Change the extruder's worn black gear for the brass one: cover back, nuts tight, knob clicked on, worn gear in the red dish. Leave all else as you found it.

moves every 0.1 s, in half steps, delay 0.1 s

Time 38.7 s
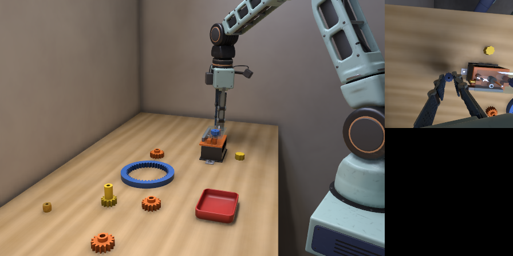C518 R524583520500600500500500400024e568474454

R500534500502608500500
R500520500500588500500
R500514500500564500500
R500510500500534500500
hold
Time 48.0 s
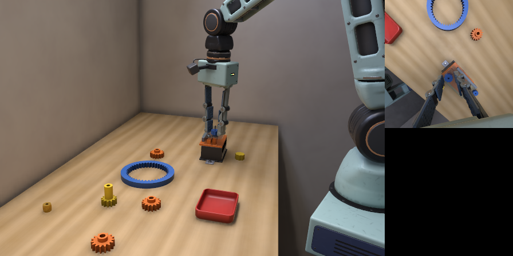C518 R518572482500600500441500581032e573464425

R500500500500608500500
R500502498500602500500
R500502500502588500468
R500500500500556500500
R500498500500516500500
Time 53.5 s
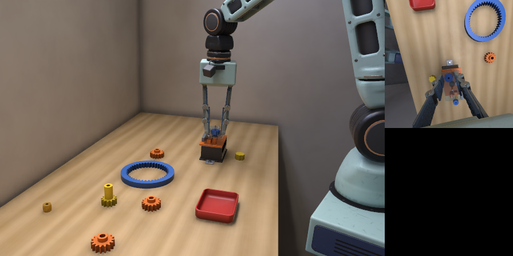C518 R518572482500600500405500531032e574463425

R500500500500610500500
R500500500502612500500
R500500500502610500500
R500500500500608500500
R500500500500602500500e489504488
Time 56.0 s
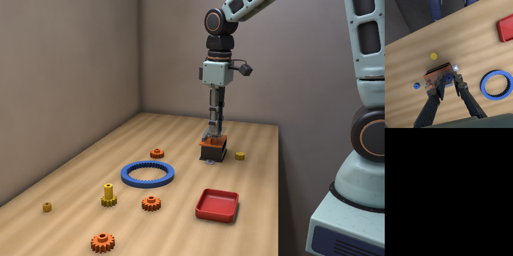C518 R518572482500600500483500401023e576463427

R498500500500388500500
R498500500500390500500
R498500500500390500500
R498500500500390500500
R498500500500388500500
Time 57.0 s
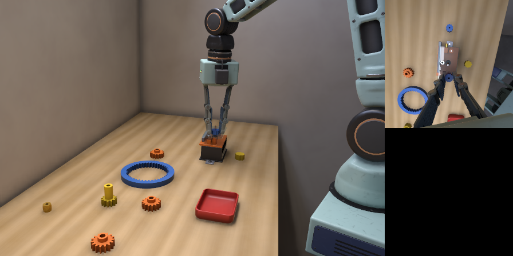C518 R518572482500600500598500520023e578463429

hold
R500500500500498500500
hold
hold
R500500500500538500510
R498500500500578500508
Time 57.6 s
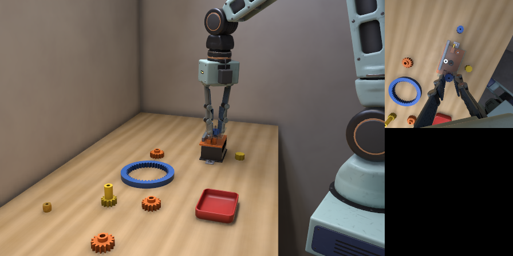C518 R518572482500600500593500536023e578463430

R500500500500600500500
R500500500500606500500
R500500498500608500500
R500500500500612500500
R502500500500612500500
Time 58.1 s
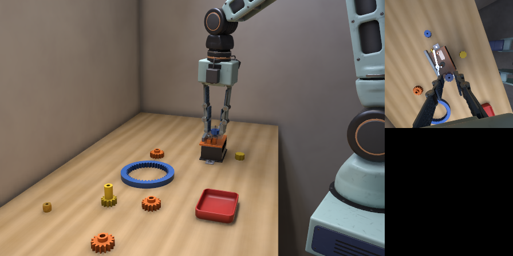C518 R518572482500600500587500450032e577463429

R500500500500612500500
R500500500500610500500
R500500500500610500500
R500500500500610500500e489500490
R500500500500610500500
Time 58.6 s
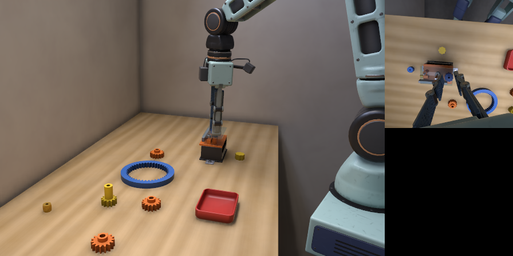C518 R518572482500600500489500401032e576463427

R498500500500610500500
R500500500500610500500
R500500500500612500500
R500500500500612500500
R500500500500610500500
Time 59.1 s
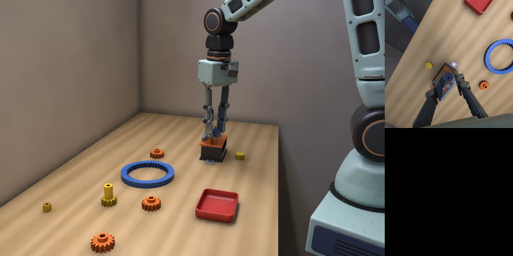C518 R518572482500600500413500450032e575463426

R500500500500610500500
R500500500500610500500
R500500500500610500500
R500500500500612500500
R500500500500612500500
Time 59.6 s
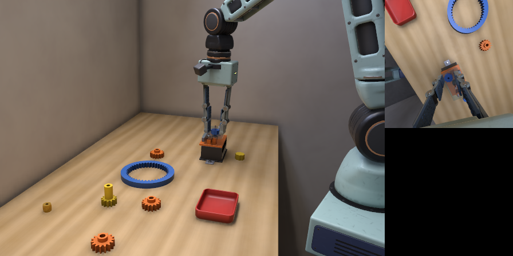C518 R518572482500600500419500559032e573463425

R502500500500610500500
R500502498500610500500
R500502498500602500500
R500500500500588498468
R500500500500556498500
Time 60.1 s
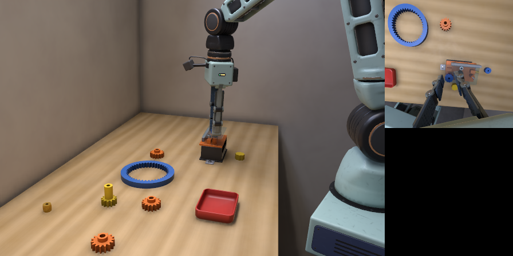C518 R518572482500600499505501600032e572464423

R500500500502516500500
R500500500500466500500
R500500500500426500500
R500500500500402500500
R500500500500392500500
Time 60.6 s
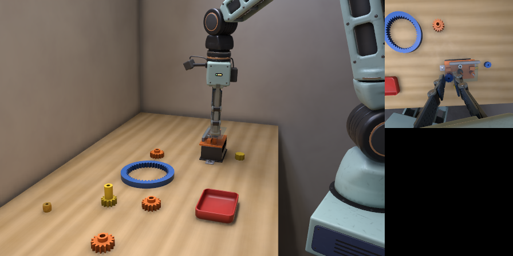C518 R518572482500600500494500600024e572464424

R500500500500390500500
R500498500500390500500
R500498500498390500500
R500498502498390500500
R500498502500390500500
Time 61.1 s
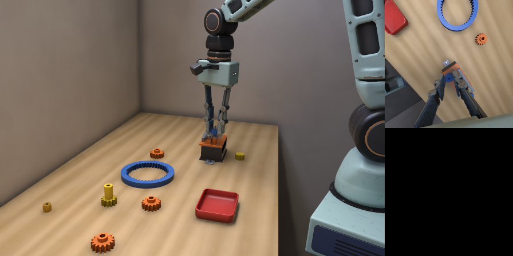C518 R518572481500600500411500546024e574463425

R500498502500390500500
R500498502500388498500
R498498502500388498500
R498498502500390500500
R498498502500390500500
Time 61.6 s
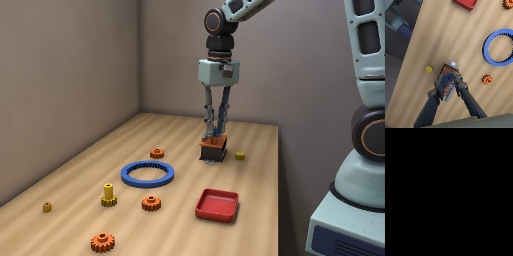C518 R518572481500600500422500438023e576463427

R498498502500388500500
R498498502500390500500
R498498502500390500500
R498498500500388500500
R498498500500388500500
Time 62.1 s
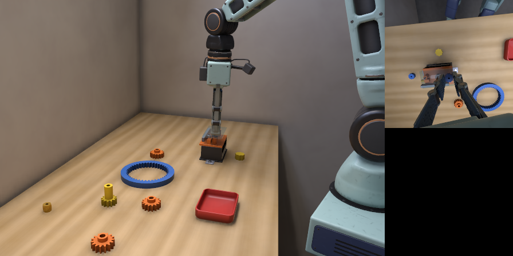C518 R518572482500600500504500400023e576463428

R498498500500388500500
R498498500500390500500
R498498500500390500500
R498498500500388500500
R498498500500390500500
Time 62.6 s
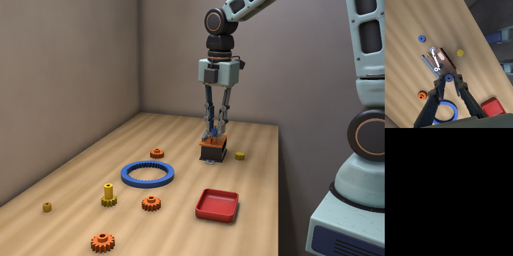C518 R518572482500600500588500453023e578463429

R498498500500398498500
R498498500500410498500
R498498500498444498500
hold
R500498500500498500500
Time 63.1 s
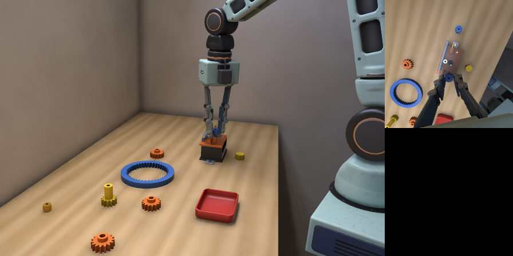C518 R518572482500600500594500535023e578463430

hold
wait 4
R500496498
hold
hold
R500496500500538498510
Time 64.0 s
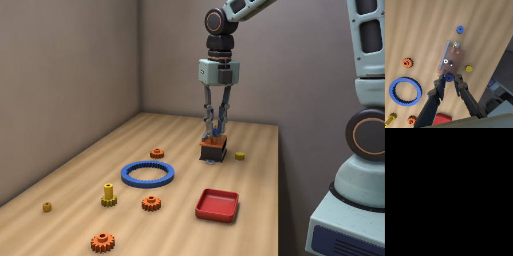C518 R518572482499600500593501535023e578463430

R500496500500578498508
R500496498500598500500
R498496498500606500500
R498496498500610500500
R498496500500612500500e491500491
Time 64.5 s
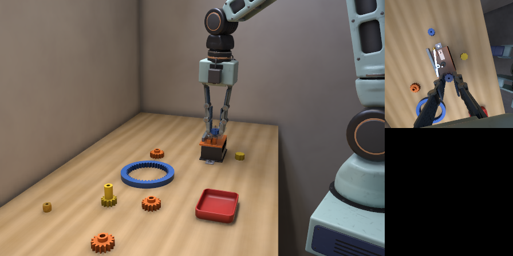C518 R518572482500600500591500459025e578463429

R500500500500610500500
R500502500500608500500
R502502500500610500500
R502500500500612500500
R500500500500612500500
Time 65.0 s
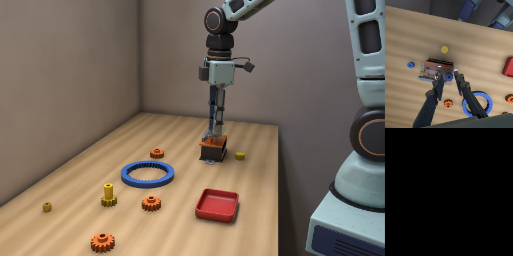C518 R518571482500600500500500400032e576463427

R500500500500610500500
R500500500500610500500
R500500500500610500500
R500500498500610500500
R500500500500610500500
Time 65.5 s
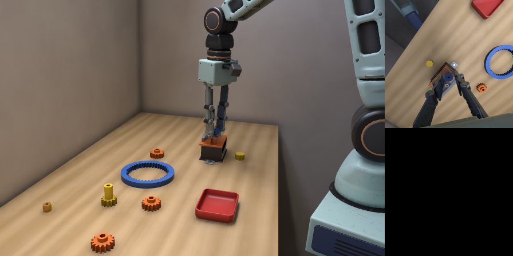C518 R518571482500600500414500450032e575463426

R500500500500612500500
R500500500500612500500
R500500500500610500500
R500500500500610500500
R500500500500610500500
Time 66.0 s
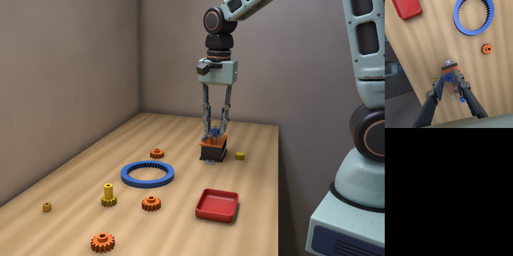C518 R518571482500600500413501550032e574463426

R500500500502610500500
R500500500502610500500e491502489
R500500498500610500500
R500500498500602500500
R500500500500590500468
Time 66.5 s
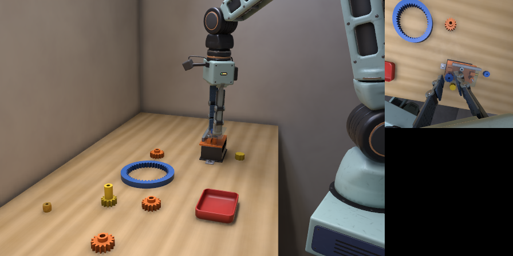C518 R518571481500600500487500599032e572464424

R500502500500556500500
R500502502500516500500
R500500500500466500500
R500500500500426500500
R500500500500402500500
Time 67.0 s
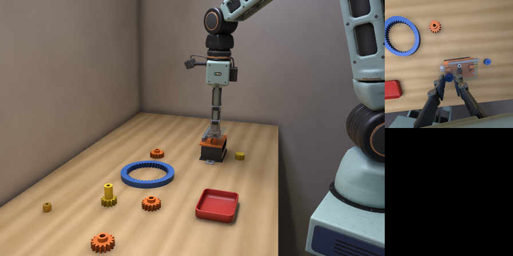C518 R518572482500600500494500600024e572464424

R500500500500392500500
R500500500500388500500
R500500500500390500500
R500498502500390500500
R500498502500390500500
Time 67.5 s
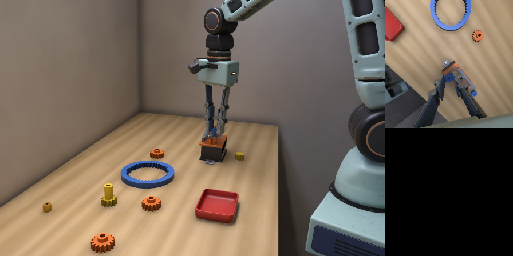C518 R518572481500600500411500546023e574463425

R500498502500390500500
R500498502500388500500
R500498502500390500500
R498498502500390500500
R498498502500390500500
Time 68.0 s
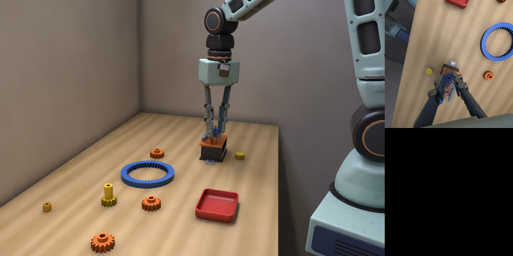C518 R518572481500600500416500446023e576463426

R498498502500390500500
R498498502500388500500
R498498502500388500500
R498498502500388500500
R498496502500388498500
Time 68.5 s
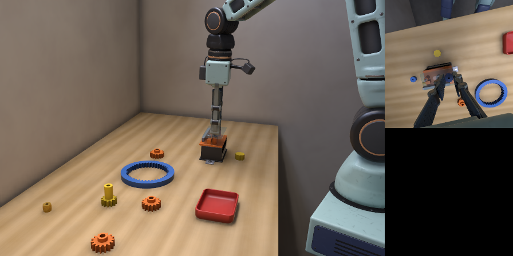C518 R518572482500600500504500400023e577463427

R498496500500388498500
R498496500500390500500
R498496500498390500500
R498494500498390500500
R498494500498388500500
